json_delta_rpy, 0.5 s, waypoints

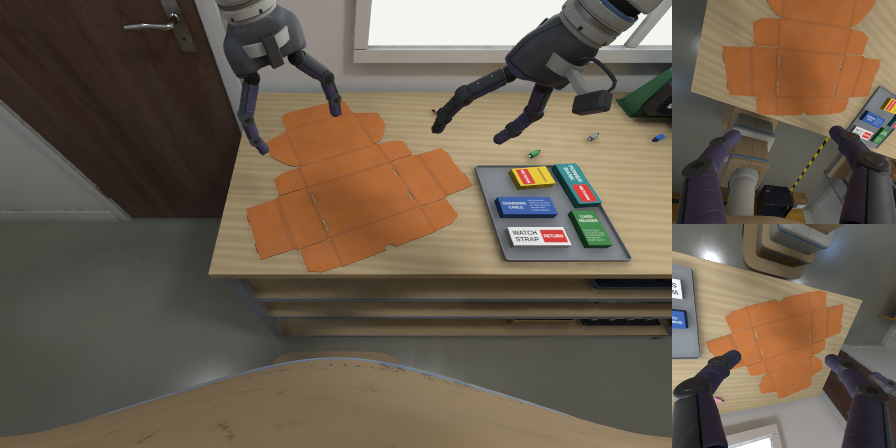R 420 -196 1113, 8 34 -94, -16 93 32, 98, tips 0 -58 146, 0 56 146. L 432 55 1111, -4 -22 -98, 46 -87 18, 104, tips 0 62 147, 0 -59 148. Base. Head 0 58. Camera 88 -1 1400, 52 0 -85, 0 -100 0

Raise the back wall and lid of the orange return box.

{"right": {"position": {"x": 129.6, "y": 33.2, "z": -68.1}, "rotation": {"roll": 24.6, "pitch": -16.1, "yaw": -9.4}, "grip": 0.50, "thumb": {"thumb_x": 0.0, "thumb_y": 11.3, "thumb_z": 0.8}, "index": {"index_x": 0.0, "index_y": -18.0, "index_z": -0.4}}, "left": {"position": {"x": 27.6, "y": 15.2, "z": -50.2}, "rotation": {"roll": -10.7, "pitch": 15.9, "yaw": 38.7}, "grip": 0.80, "thumb": {"thumb_x": 0.0, "thumb_y": -2.2, "thumb_z": -1.5}, "index": {"index_x": 0.0, "index_y": 1.1, "index_z": -1.4}}, "base": {"forward": 0.0, "left": 0.2, "turn_left": 0.0}}
